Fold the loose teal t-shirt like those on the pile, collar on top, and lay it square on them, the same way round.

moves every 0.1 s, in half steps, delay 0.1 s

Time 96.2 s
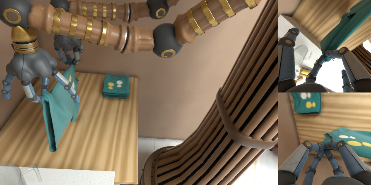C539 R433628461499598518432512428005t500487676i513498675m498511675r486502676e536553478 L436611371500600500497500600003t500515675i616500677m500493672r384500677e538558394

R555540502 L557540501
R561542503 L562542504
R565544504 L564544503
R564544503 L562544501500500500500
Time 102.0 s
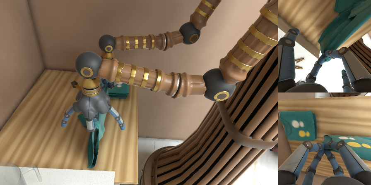C539 R474658463499598517432512428005t500487676i513497675m498511675r486502676e574577479 L473641373500600501497499600003t500515675i615500677m500493672r384500677e575578380

R456458499 L442458500e428466558
R459462499 L443460499
R459464499 L445462501
R462468499 L449466500
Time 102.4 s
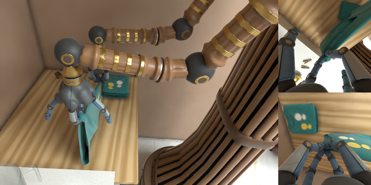C539 R465649462499598517431512428005t500487676i513497675m498511675r486502676e565573480 L459632373500600501497499600003t500515675i615500677m500493672r384500677e561571389

R466468498 L452470500
R472470498e456478507 L456472499
R475474498e458478507 L459474499
R476478500e463480500 L465476499
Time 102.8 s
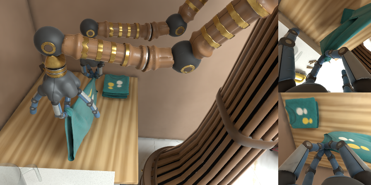C539 R457643462499598518431512428005t500487676i513497675m498511675r486502676e557569481 L448626372500600500497500600003t500515675i615500677m500493672r384500677e550565393

R482482500 L470480499
R490488501 L484488500
L497496500
hold
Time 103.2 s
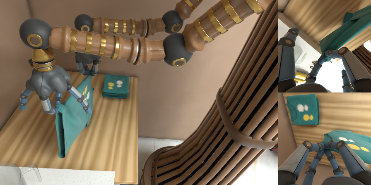C539 R453640462499598517431512428005t500487676i513497675m498511675r486502676e554567481 L443624372500600500497500600003t500515675i615500677m500493672r384500677e545562394

hold
hold
hold
hold
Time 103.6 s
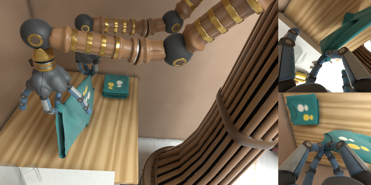C539 R453640462499598517431512428005t500487676i513497675m498511675r486502676e554567481 L443623372500600500497500600003t500515675i615500677m500493672r384500677e546562394

hold
hold
hold
hold
